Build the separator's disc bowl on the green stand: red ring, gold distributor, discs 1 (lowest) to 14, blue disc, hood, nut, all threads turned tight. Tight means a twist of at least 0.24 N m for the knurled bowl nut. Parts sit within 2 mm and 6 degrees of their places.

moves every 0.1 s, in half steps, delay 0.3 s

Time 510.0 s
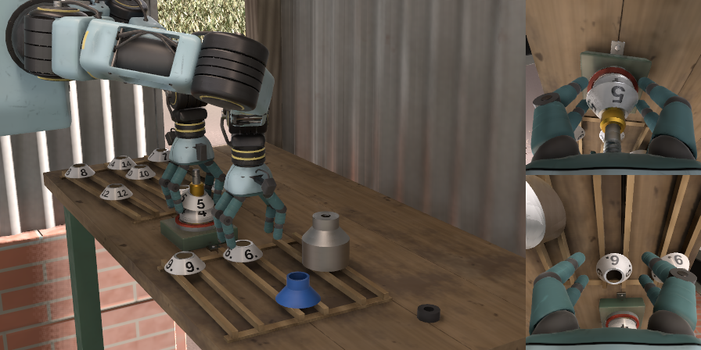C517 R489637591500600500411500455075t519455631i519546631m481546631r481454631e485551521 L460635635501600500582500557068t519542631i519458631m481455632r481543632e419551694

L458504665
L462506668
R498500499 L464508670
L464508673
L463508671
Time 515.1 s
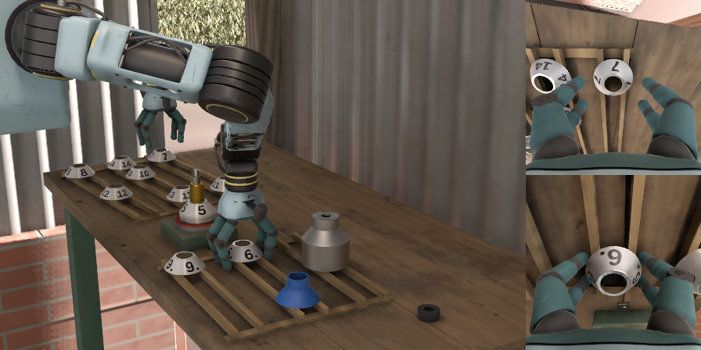C517 R486651596500600500411500455062t519461631i519539631m481540631r481460631e487558530 L428637762500600500582500557075t519546631i519454631m481453632r481546632e374550718

R467394543t500499500r500499500
R456378562
R447374573e516452560
R444374578
R441380584
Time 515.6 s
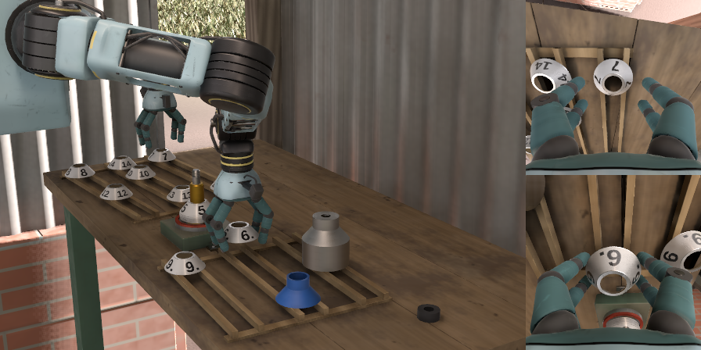C517 R484640600500600500411500455061t519462631i519539631m481539631r481461631e488554529 L428637762500600500582500557075t519546631i519454631m481453632r481546632e374550718

R435404592
R430436598
R433468590
R446490575
R465500546
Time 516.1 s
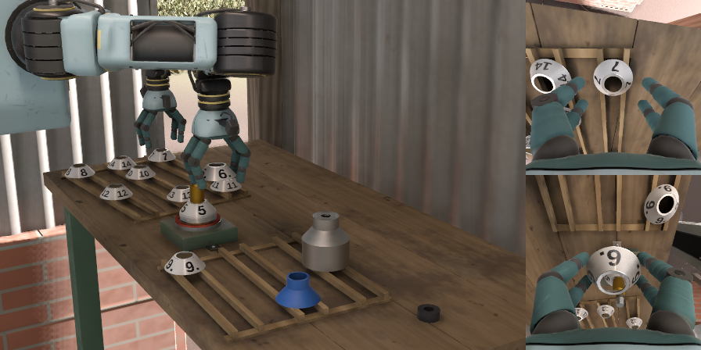C517 R473616616501600500411501455061t519461631i519539631m481539631r481461631e490545543 L428637762500600500582500557075t519546631i519454631m481453632r481546632e374550718

hold
hold
hold
hold
hold
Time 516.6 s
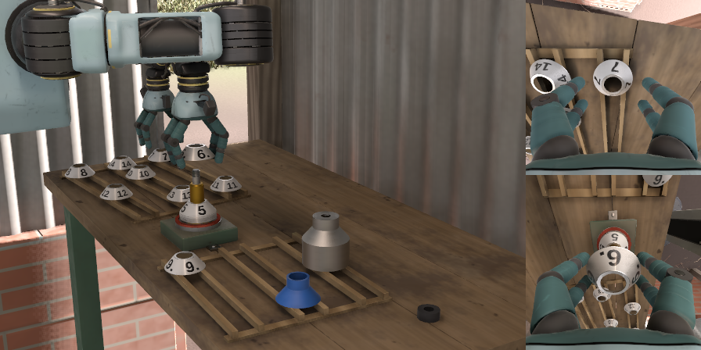C517 R463612630500600499411500455061t519461631i519539631m481539631r481461631e489545559 L428637762500600500582500557075t519546631i519454631m481453632r481546632e374550718

R500520497 L498518499
R498544496 L497538497
R499570494 L498558496
R500584497 L498566496
R498584496 L500558497
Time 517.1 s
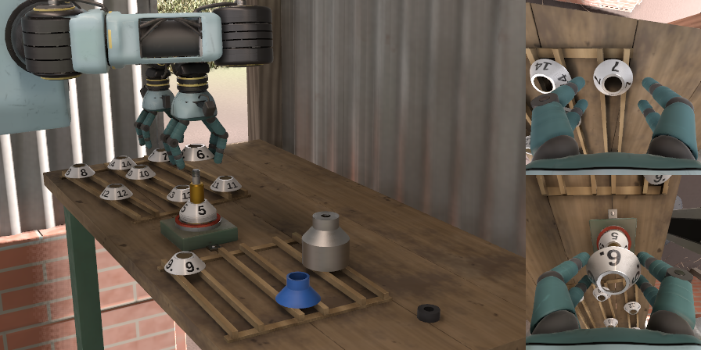C517 R463613630500600500411500455061t519461631i519539631m481539631r481461631e489545559 L428638762500600500582500557075t519546631i519454631m481453632r481546632e374550718

R498574496 L498544496
R498562496
R498552496e495518509 L498510496
R500542497
R500532497
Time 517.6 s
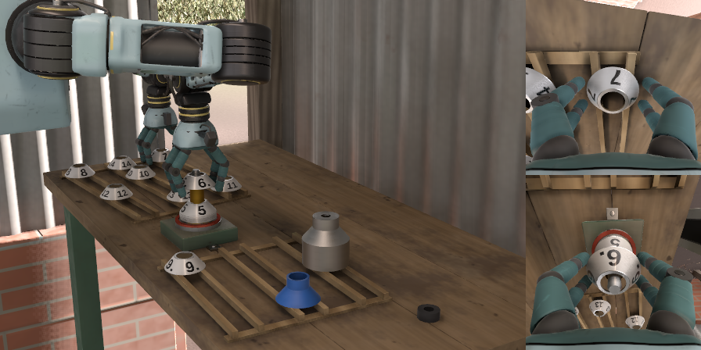C517 R463628630500600500411500455061t519461631i519539631m481539631r481461631e488553561 L428649762500600499582500557075t519546631i519454631m481453632r481546632e379557716

R500520497
hold
hold
hold
hold
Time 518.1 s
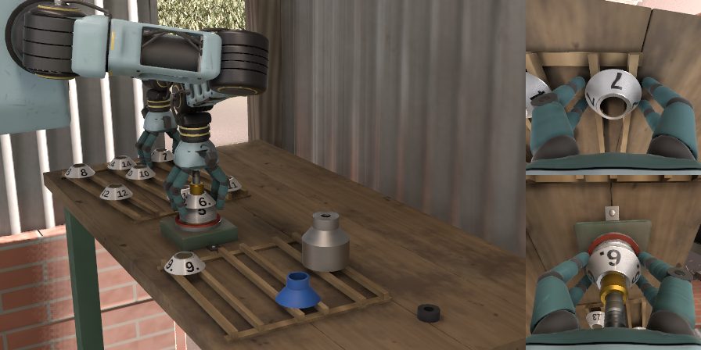C517 R463637630500600500411500455061t519461631i519539631m481539631r481461631e487556562 L428651762500600500582500557075t519546631i519454631m481453632r481546632e380558716

Rt500493500i500507500m500507500r500493500 L496496499t500495500i500504500m500503500r500497500
R501496496 L494494501
R509484479 Lt500495500i500505500m500503500
R520470454 Lt500496500i500505500m500503500r500496500
R537464414 Lm500504500
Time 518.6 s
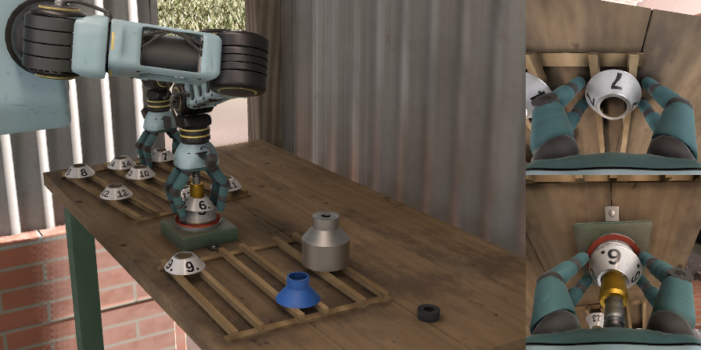C517 R463638630500600500411500455068t519458631i519542631m481542631r481458631e487556562 L428651763500600500582500557071t519544631i519456631m481454632r481545632e380558716

R546468375 L499494494r500497500
R531486346 L502474488m500504500r500497500
R504504332 L505450475t500497500i500505500r500496500
R476520328 L514434439t500499500i500501500r500498500e460446514
R464526330 L523430397t500497499i500505499m500504499r500496499
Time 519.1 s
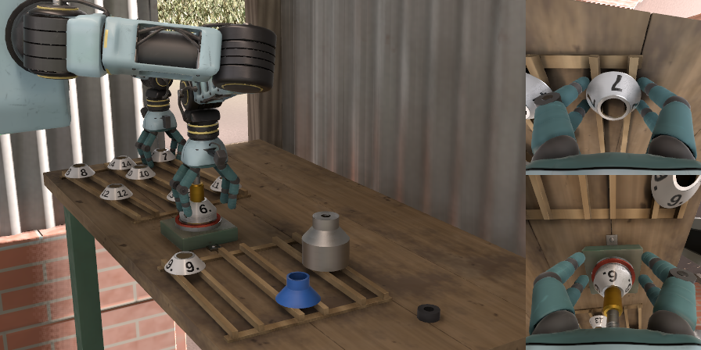C517 R469632616500600501411501455075t519454631i519545631m481546631r481454631e490552550 L428650763500600500582500557061t519539631i519461631m481459632r481541632e379557716

R462524355 L533436359r500496499
R467520382e453494397 L538442337t500498500i500503500m500502500r500498500
R477512427e467498436 L543446328t500500501i500501500m500501500r500499500
R489506463e483498470 L544450327m500499500
R496502486e496496492 L544454327i500501500r500500499
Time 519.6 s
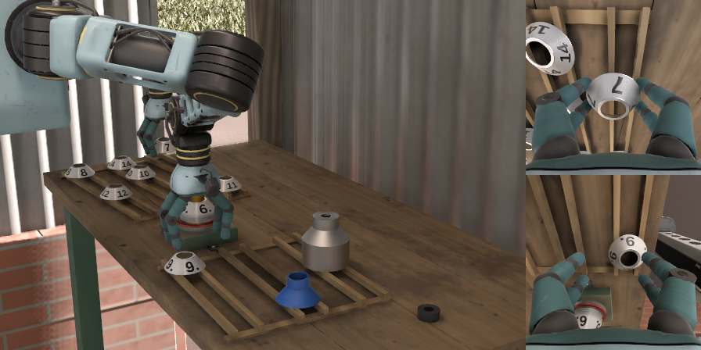C517 R466636584500600501411501455075t519454631i519545631m481546631r481454631e484551518 L432639746500600501582499557057t519537630i519463631m481462631r481539631e371548718

Re500498500 L543454325t500500499i500499500m500499500
L541454324
L542454323t500501500r500500501
L542454323
L544454324
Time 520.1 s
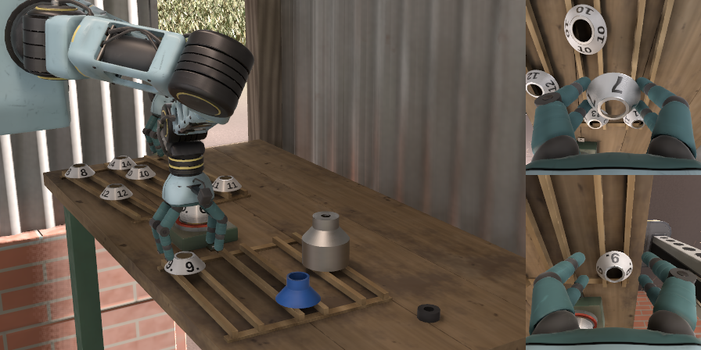C517 R464637578500600500411500455075t519454631i519545631m481546631r481454631e480551510 L442629712500600501582499557059t519537631i519462631m481460631r481540631e371543719

L543454325m500499500e608478467
L541454324t500499500i500502500m500501500r500498500e619476453
L542454323t500498500i500503500m500503500r500497500e625478440
L541456321t500497500i500504500e625480427
L541462321r500497500
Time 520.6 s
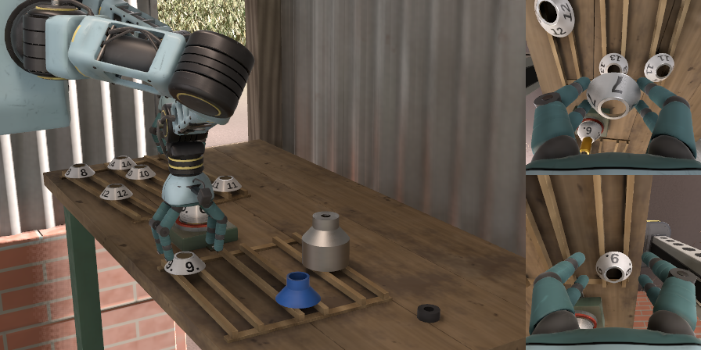C517 R464637577500600500411500455075t519454631i519545631m481546631r481454631e480551510 L451620677500600501582499557060t519538631i519462631m481460631r481540632e387540715

L541472324i500502500
L535486347t500499500m500501500r500498500
L526498377i500501500r500499500
L515502422t500500499m500500499
Lm500499500
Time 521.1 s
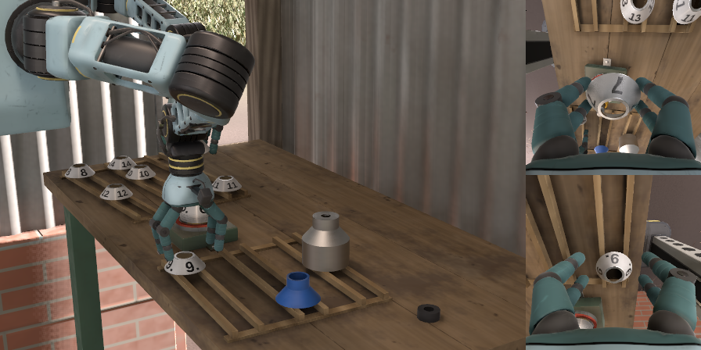C517 R464637577500600500411500455075t519454631i519545631m481546631r481454631e480551510 L460612643500600501582499557057t519537631i519463631m481461631r481539632e412535701

L500500484i500501500r500500499
Li500501500
Lt500500501
Li500501500
Li500500499
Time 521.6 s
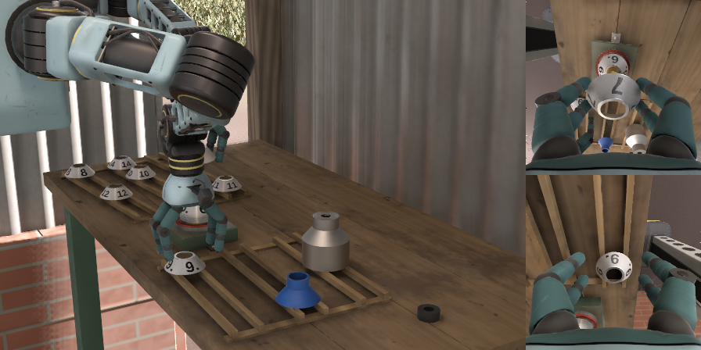C517 R464637577500600500411500455075t519454631i519545631m481546631r481454631e480551510 L463612630500600500582500557058t519537630i519463631m481460631r481539631e422537691

Li500500499
Li500501500
Li500500501
R496500502 L496500505
L495500506
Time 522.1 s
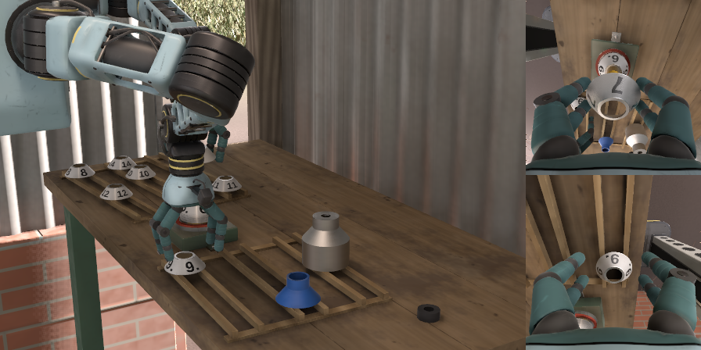C517 R464637577500600500411500455075t519454631i519545631m481546631r481454631e480551509 L464613630500600500582500557059t519537631i519462630m481460631r481540631e422537691

R497498503 Li500501500
R497498503 Lt500501500
Lt500500499
L497500500
Lt500499500
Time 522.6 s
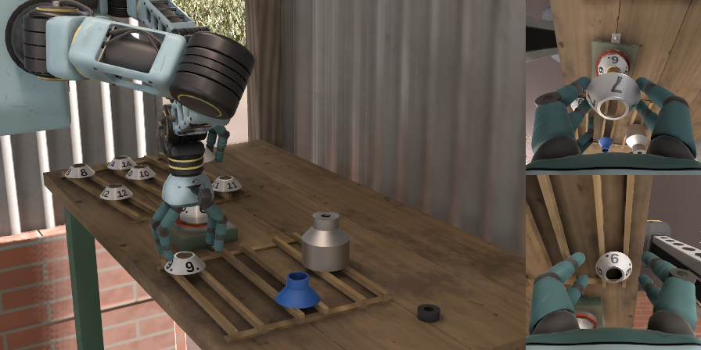C517 R464637577500600500411500455075t519454631i519545631m481546631r481454631e480551510 L463613630500600500582500557059t519537631i519462631m481460631r481539631e421537691

L497506500
L496524505
L495548506
L496572505
L496582502
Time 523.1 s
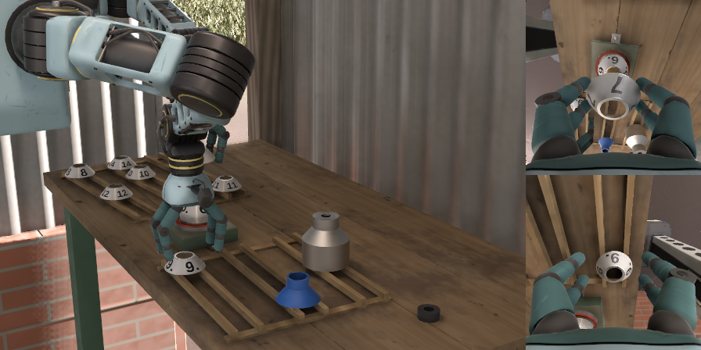C517 R464637577500600500411500455075t519454631i519545631m481546631r481454631e480551510 L463613630500600500582500557059t519537631i519462631m481460631r481539631e421537691

L496582502
L496570502
L497558500
L497546500
L497538500
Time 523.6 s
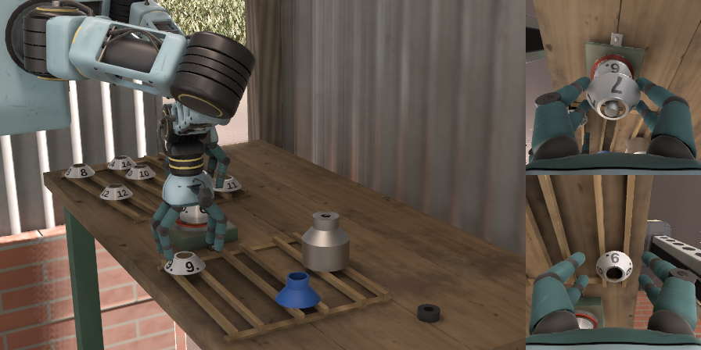C517 R464637578500600500411500455075t519454631i519545631m481546631r481454631e480551510 L463628631500600500582500557059t519537631i519462631m481460631r481539631e423544690

L497528500t500502500i500499500m500501500
hold
Lt500501500
L497502500m500501500
hold
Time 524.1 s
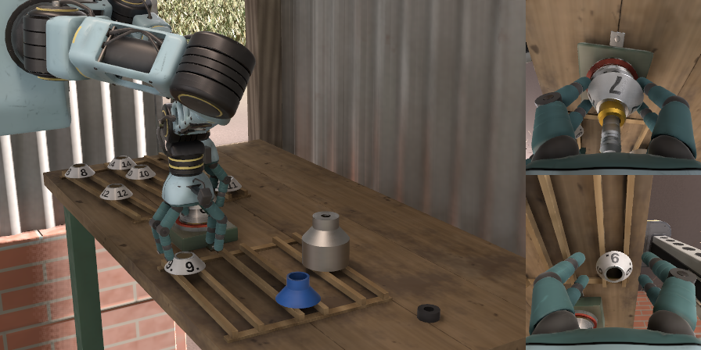C517 R464637578500600500411500455075t519454631i519545631m481546631r481454631e480551510 L463637631500600500582500557060t519538631i519462631m481460631r481539631e424549688

hold
hold
L497498500
L496496502
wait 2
L497498500
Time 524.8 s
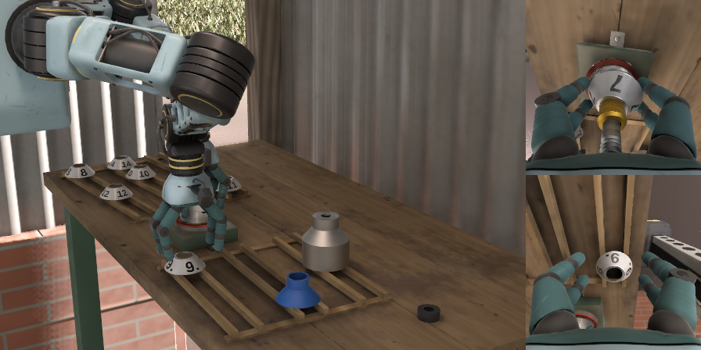C517 R464637577500600500411500455075t519454631i519545631m481546631r481454631e480551510 L463637631500600500582500557061t519539631i519461631m481461631r481539631e424550688

hold
hold
hold
Lt500506500i500494500m500494500r500505501
L495496503t500507500i500493500m500493500r500507501
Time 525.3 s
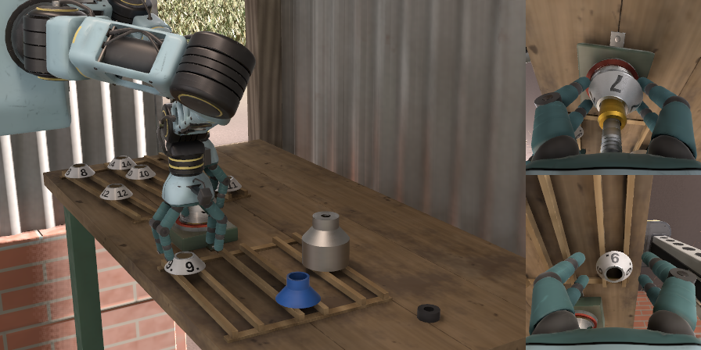C517 R464637578500600500411500455075t519454631i519545631m481546631r481454631e480551510 L463637631500600500582500557061t519539631i519461631m481461631r481539631e424550688

L485484519t500506500r500506500
L470470540
L445464576
L421468609i500499500
L402480629
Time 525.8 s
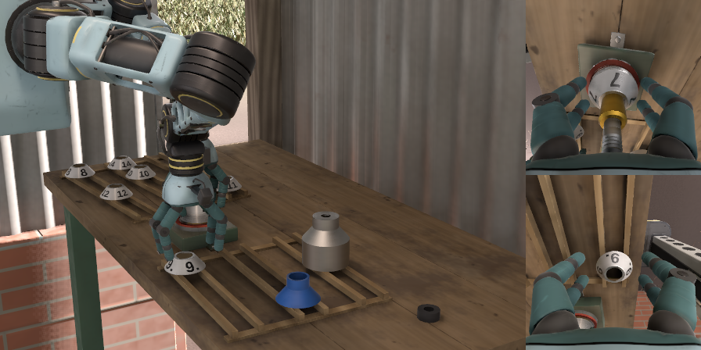C517 R464637577500600500411500455075t519454631i519545631m481546631r481454631e480551510 L462636632500600500582500557073t519545631i519456631m481455631r481545631e423549689

L390492637e367474598
L385502636e352480588
L382508634e334498576
L381510632e311518562
L379512634e292532539
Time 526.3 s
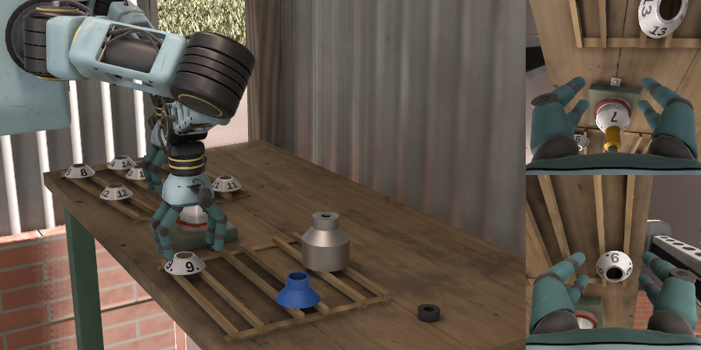C517 R464637578500600500411500455075t519454631i519545631m481546631r481454631e480551510 L448631652501600500582499557075t519546631i519455631m481454631r481546631e405543707

L378512635e287530514
L380512637e291526486
L380512637
L378514638
L378512638
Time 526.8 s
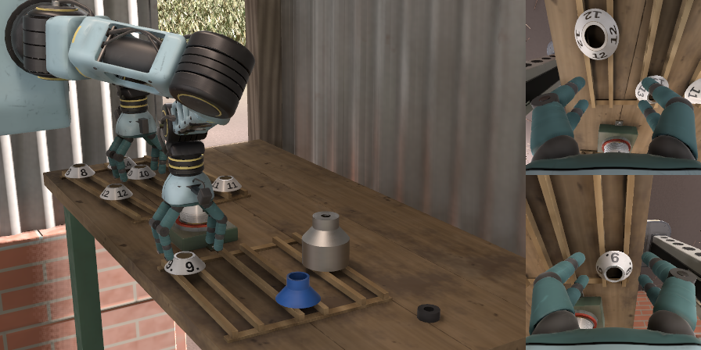C517 R464637578500600500411500455075t519454631i519545631m481546631r481454631e480551510 L425633679501600499582500557075t519546631i519454631m481454631r481546631e366546719

L378512638
L380512637
L382512634e421500442
L397510615e443500456
L418508590e466506469
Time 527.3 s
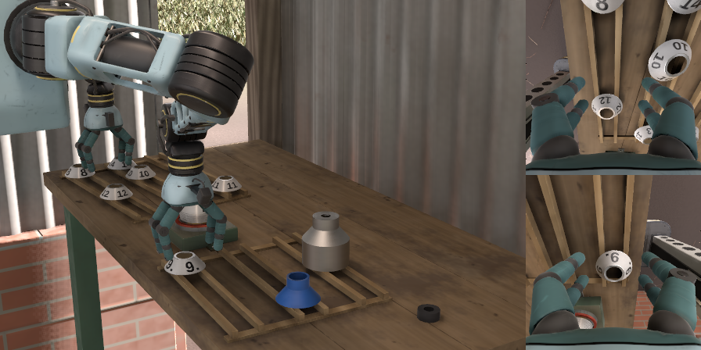C517 R464637578500600500411500455075t519454631i519545631m481546631r481454631e480551510 L401635707501600499582500557075t519546631i519454631m481454631r481546631e331548709

L447504555e483504483
hold
L487500510
hold
hold
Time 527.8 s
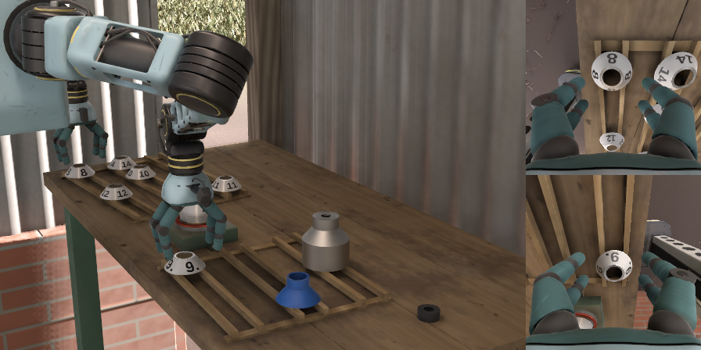C517 R464637578500600500411500455075t519454631i519545631m481546631r481454631e480551510 L383637728501600499582500557075t519546631i519454631m481454631r481546631e320548700

hold
L500498497
hold
L500510497
L498528499
L497548500
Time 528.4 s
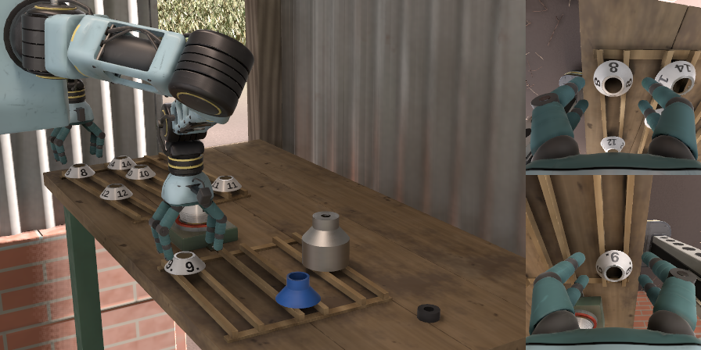C517 R464637578500600500411500455075t519454631i519545631m481546631r481454631e480551510 L381637729500600500582500557075t519546631i519454631m481454631r481546631e319548700

L497564500
L498564499
L497552497
L497534497
hold
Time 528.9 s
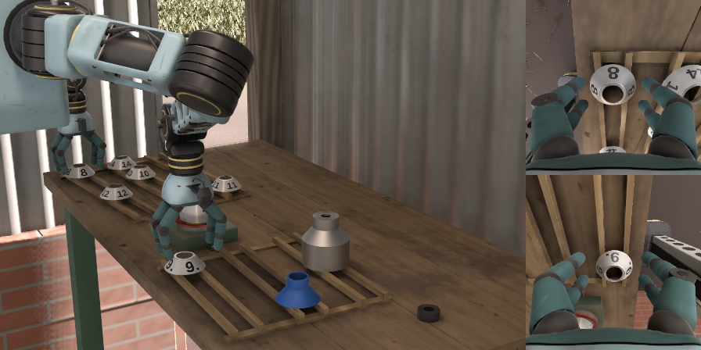C517 R464637578500600500411500455075t519454631i519545631m481546631r481454631e480551510 L381645730500600499582500557075t519546631i519454631m481454631r481546631e323548702

hold
hold
hold
hold
hold
L501498496
